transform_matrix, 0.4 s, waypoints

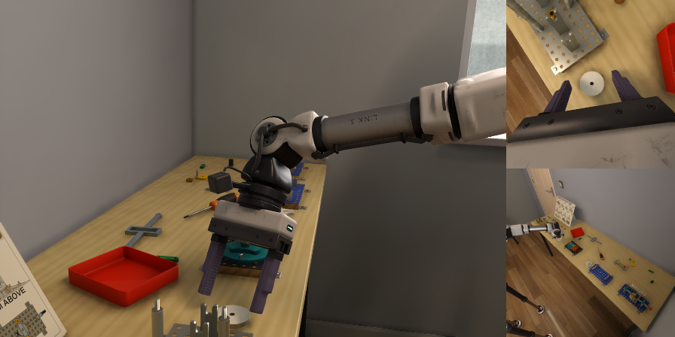R 672 449 36, 8 50 -86, 99 -17 -1, 75. Base. Camera 424 981 350, 37 -90 -23, -92 -39 3
matrix: 0.149 0.985 0.081 0.672 0.851 -0.170 0.497 0.449 0.503 -0.005 -0.864 0.036; gripper: 0.075
base: 0.000 0.000 0.000

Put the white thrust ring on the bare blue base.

matrix: 0.149 0.985 0.081 0.671 0.851 -0.170 0.497 0.449 0.504 -0.005 -0.864 0.019
